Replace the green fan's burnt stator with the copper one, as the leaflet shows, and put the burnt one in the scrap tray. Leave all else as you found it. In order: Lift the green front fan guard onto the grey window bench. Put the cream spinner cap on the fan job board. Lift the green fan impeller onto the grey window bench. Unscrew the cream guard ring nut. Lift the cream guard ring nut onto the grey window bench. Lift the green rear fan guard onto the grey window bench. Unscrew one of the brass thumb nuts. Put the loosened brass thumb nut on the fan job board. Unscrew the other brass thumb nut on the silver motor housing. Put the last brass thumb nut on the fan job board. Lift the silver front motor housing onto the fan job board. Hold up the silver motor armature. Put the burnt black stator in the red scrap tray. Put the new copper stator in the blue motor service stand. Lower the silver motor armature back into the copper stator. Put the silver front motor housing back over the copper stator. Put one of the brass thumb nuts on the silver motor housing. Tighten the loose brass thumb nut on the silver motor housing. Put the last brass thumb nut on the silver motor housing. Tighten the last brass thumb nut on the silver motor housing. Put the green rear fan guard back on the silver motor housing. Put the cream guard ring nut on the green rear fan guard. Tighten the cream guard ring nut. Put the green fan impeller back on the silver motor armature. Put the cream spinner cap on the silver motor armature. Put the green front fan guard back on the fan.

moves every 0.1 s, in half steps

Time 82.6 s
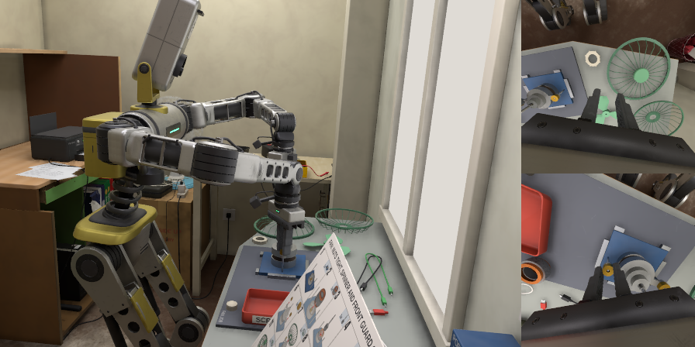C514 R520624534500600500445500583019e479552477 L520602603500600500548500588028e495542671

R501500502500432500500
hold
R501500502500496500500
hold
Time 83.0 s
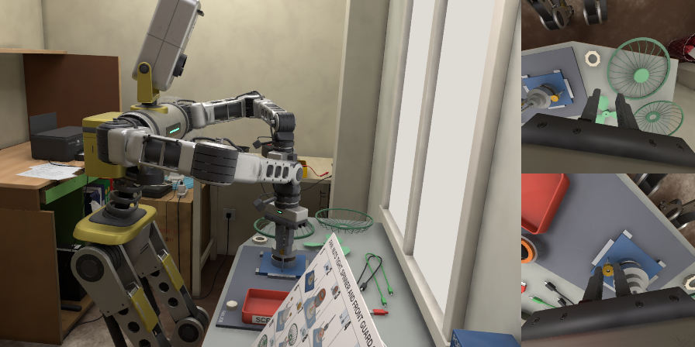C514 R520624534500600499429500570019e479552477 L520602603500600500548500588028e495542671

hold
R501500502500516500510
R501500502500536500500e500494500 Le498500501
R500500500500570500500
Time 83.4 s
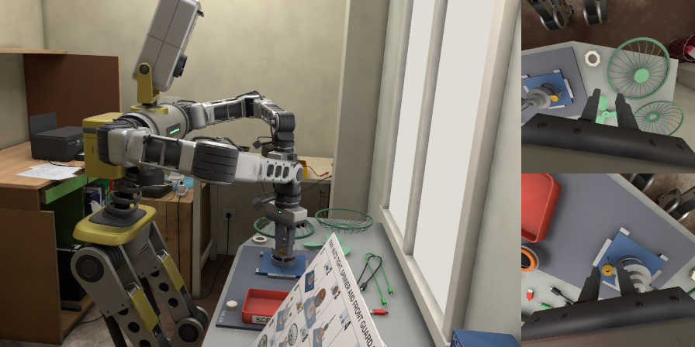C514 R520625534500600499443500582029e479552478 L520603603500600500548500588028e495542671

R500498500500598500500
R500498500502610499500
R500502500500612500500
R499502498500612500500e499498498
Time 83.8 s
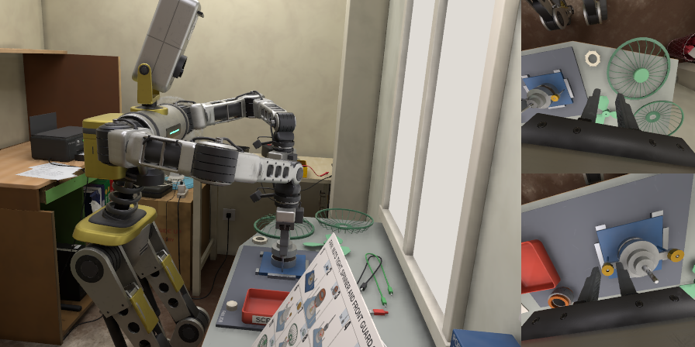C514 R520624534500600500520500598029e479552477 L520602603500600500548500588028e495542671

R500500500500612500500
R500498500500612500500
R500500500500612500500
R500500500500614500500e499496498
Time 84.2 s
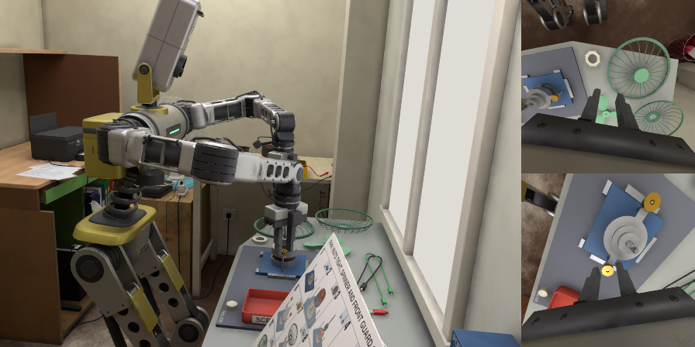C514 R520624534500600500586500552029e479552477 L520602603500600500548500588028e495542671

R500500500500614500500
R500500500500612500500
R500502500500612500500
R500500500499612498500e500494500 Le498500501
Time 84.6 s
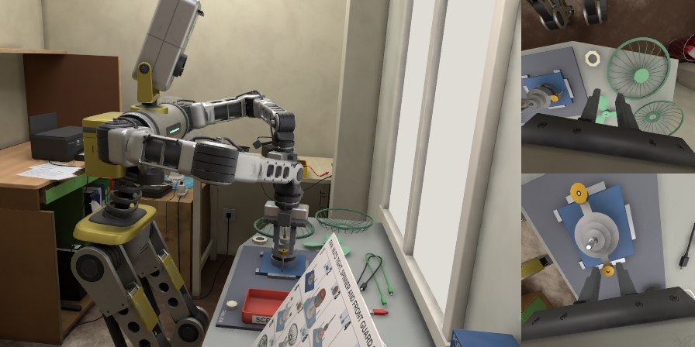C514 R520624534500600500596500471029e479552477 L520602603500600500548500588028e495542671

R500500500499612498500
R500498500500612500500
R500500500500612500500
R500500500500612500500
